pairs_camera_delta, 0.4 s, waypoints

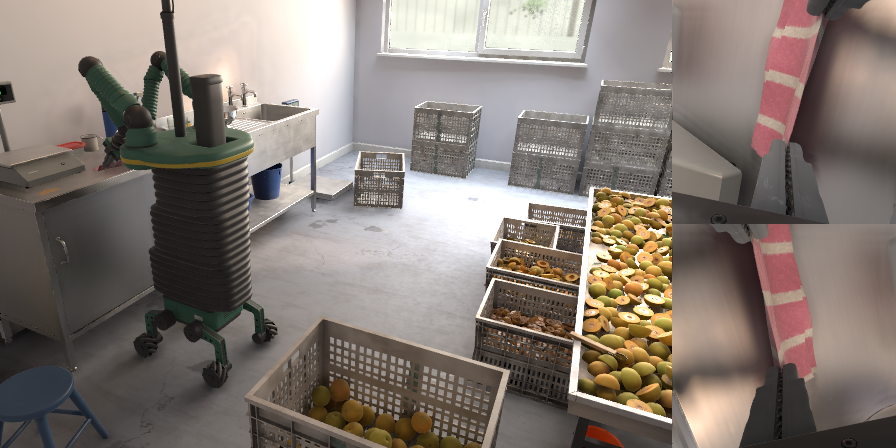R -1060 -335 2583, -61 54 59, -63 -77 6, 2. L -1124 -294 2481, -61 54 58, 63 78 -6, 2. Base. Camera 1663, 1 -92 -39

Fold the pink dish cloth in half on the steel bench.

R: position x=+23 y=+25 z=-4 rotation rx=+1.1 ry=-0.6 rz=+2.1 grip=-2 | L: position x=+24 y=+25 z=-4 rotation rx=+1.5 ry=-0.9 rz=+2.3 grip=+2 | base forward=+0 left=+0 turn_left=+0.0
